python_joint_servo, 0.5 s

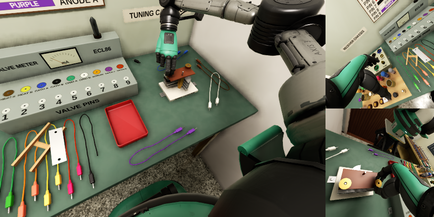R joints 104 42 -107 62 127 -106 -132, 508 -286 905, 0 0 -100, -88 48 0, 20, tips 15 29 124, 24 64 125, 6 64 125, -10 43 56, -22 42 51. L joints 85 127 -52 140 105 -66 20, 320 378 1071, 0 0 -100, -100 0 0, 96, tips 15 12 123, 21 -106 124, 4 -106 125, -13 -107 122, -28 -104 102. Torso joints 221. Base. Head -28 47. Camera 135 -36 1260, 49 -32 -81, -46 -89 7
right.servo_j([1.814, 0.737, -1.861, 1.076, 2.213, -1.848, -2.303])
right.gripper.move(0.020)
right.move_thumb(0.015, 0.029, 0.124)
right.move_index(0.024, 0.064, 0.125)
right.move_middle(0.006, 0.064, 0.125)
right.move_ring(-0.010, 0.043, 0.056)
right.move_little(-0.022, 0.042, 0.051)
left.servo_j([1.489, 2.223, -0.900, 2.447, 1.831, -1.145, 0.344])
left.gripper.move(0.096)
left.move_thumb(0.015, 0.012, 0.123)
left.move_index(0.021, -0.106, 0.124)
left.move_middle(0.004, -0.106, 0.125)
left.move_ring(-0.013, -0.107, 0.122)
left.move_little(-0.028, -0.104, 0.102)
torso.move(0.221)
base.move(0.000, 0.000, 0.000)
head.move(-0.481, 0.820)

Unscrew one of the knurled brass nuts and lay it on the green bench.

right.servo_j([1.829, 0.964, -1.840, 1.284, 2.322, -1.509, -1.742])
right.gripper.move(0.026)
right.move_thumb(0.014, 0.027, 0.124)
right.move_index(0.023, 0.067, 0.125)
right.move_middle(0.006, 0.068, 0.125)
right.move_ring(-0.010, 0.042, 0.056)
right.move_little(-0.021, 0.041, 0.051)
left.servo_j([1.491, 2.225, -0.900, 2.446, 1.834, -1.147, 0.341])
